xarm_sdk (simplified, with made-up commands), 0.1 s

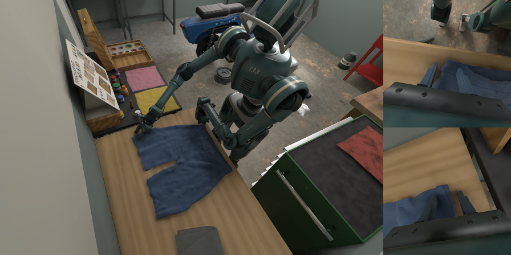R 656 -145 817, 63 5 -78, 1 -100 -6, 50. L 248 -79 814, 0 7 -100, 2 100 7, 47. Base. Camera 673 569 1818, -29 -52 -80, -91 40 7
right.set_servo_cartesian([656.3, -145.3, 817.2, -175.9, -38.8, -2.1])
right.set_gripper_position(384)
left.set_servo_cartesian([248.5, -79.3, 814.2, 176.2, -0.1, 179.1])
left.set_gripper_position(364)
base.move(0.0, 0.0, 0.0)

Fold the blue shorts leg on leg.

right.set_servo_cartesian([656.2, -143.1, 814.2, -175.6, -38.3, -2.3])
right.set_gripper_position(291)
left.set_servo_cartesian([248.3, -77.0, 810.2, 176.2, 0.0, 179.1])
left.set_gripper_position(279)
